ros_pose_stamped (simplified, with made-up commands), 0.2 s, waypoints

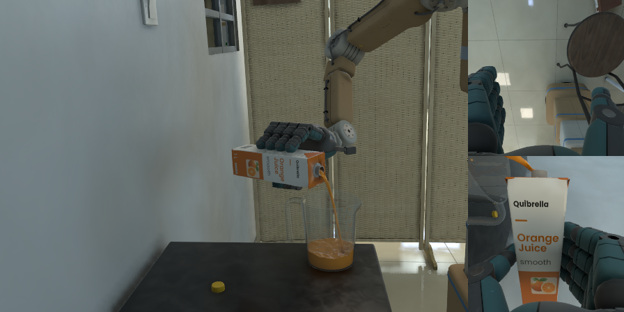R 229 -644 213, 84 -54 0, 0 -1 100, 62, tips 0 -55 180, 43 33 183, 14 33 183, -14 33 183, -43 33 183. L 653 241 192, 0 0 -100, 0 -100 0, 156, tips 0 97 180, 43 -93 183, 14 -93 183, -14 -93 183, -43 -93 183. Camera 1236 -543 476, -95 -20 -24, -18 98 -7
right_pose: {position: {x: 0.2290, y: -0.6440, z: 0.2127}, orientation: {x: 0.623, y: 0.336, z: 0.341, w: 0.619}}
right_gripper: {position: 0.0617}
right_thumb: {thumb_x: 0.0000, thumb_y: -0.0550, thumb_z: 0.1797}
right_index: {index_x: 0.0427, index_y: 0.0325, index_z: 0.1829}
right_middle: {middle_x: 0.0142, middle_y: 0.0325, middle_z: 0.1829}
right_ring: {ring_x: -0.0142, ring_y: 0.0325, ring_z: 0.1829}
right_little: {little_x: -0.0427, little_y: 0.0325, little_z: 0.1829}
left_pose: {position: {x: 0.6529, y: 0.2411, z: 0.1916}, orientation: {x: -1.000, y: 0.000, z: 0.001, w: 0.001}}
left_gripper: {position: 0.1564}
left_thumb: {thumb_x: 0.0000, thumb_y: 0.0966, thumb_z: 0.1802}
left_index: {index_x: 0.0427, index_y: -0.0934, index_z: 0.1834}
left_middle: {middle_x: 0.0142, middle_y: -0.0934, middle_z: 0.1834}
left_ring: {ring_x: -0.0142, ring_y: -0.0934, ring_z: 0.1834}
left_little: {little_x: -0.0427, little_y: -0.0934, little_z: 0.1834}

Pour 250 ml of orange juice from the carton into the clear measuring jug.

right_pose: {position: {x: 0.2293, y: -0.6441, z: 0.2143}, orientation: {x: 0.622, y: 0.336, z: 0.341, w: 0.619}}
right_gripper: {position: 0.0469}
right_thumb: {thumb_x: 0.0000, thumb_y: -0.0364, thumb_z: 0.1780}
right_index: {index_x: 0.0427, index_y: 0.0267, index_z: 0.1815}
right_middle: {middle_x: 0.0142, middle_y: 0.0267, middle_z: 0.1815}
right_ring: {ring_x: -0.0142, ring_y: 0.0267, ring_z: 0.1815}
right_little: {little_x: -0.0427, little_y: 0.0267, little_z: 0.1815}
left_pose: {position: {x: 0.6529, y: 0.2412, z: 0.1916}, orientation: {x: -1.000, y: 0.000, z: 0.001, w: 0.002}}
